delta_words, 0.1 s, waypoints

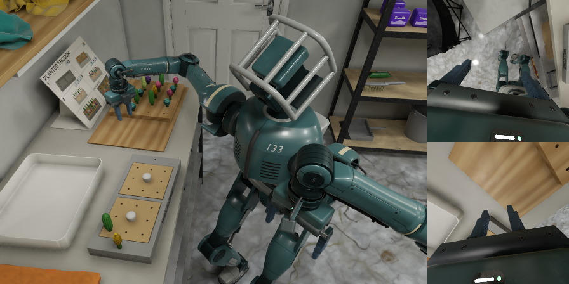R -345 798 1070, 0 100 0, 67 0 74, 40. L 182 608 397, 0 100 0, -70 0 71, 110. Base. Camera 960, 1 66 75, 100 -2 0

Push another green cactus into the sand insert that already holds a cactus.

R left 8 up 1 away 52 ccw 2 L right 0 B500500500
